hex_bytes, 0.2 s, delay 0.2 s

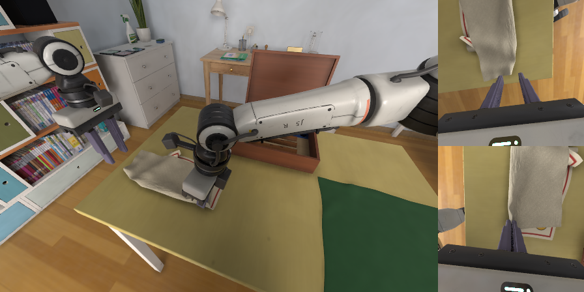R -44 409 233, -16 98 7, 42 0 91, 3. L -303 341 347, 0 100 0, -33 0 -94, 40. Base. Head 0 42. Camera 433, 0 67 74, 100 0 0

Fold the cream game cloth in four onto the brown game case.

8008017F2800800800C4B7FE7FA800800800800AF3800800800800800
